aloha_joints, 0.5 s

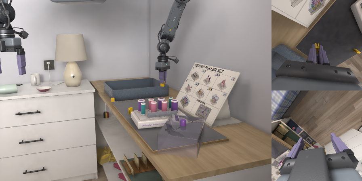R joints 77 10 -98 66 -75 -8 146, 531 -56 332, 0 0 -100, 0 -100 0, 94. L joints -43 70 -82 95 37 -19 -43, -206 438 160, -1 0 -100, 90 -44 -1, 12. Torso joints 713. Base. Camera 1366 611 484, -95 -21 -24, -21 98 -1
[-0.753, 1.213, -1.429, 1.653, 0.650, -0.328, -0.758, 0.12, 1.341, 0.180, -1.712, 1.156, -1.313, -0.134, 2.546, 1.00, 0.713, 0.000, 0.000, 0.000]

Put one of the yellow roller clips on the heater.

[-0.647, 1.461, -1.296, 1.870, 0.400, -0.361, -0.338, 0.00, 1.341, 0.180, -1.712, 1.156, -1.313, -0.134, 2.546, 1.00, 0.713, 0.000, 0.000, 0.000]
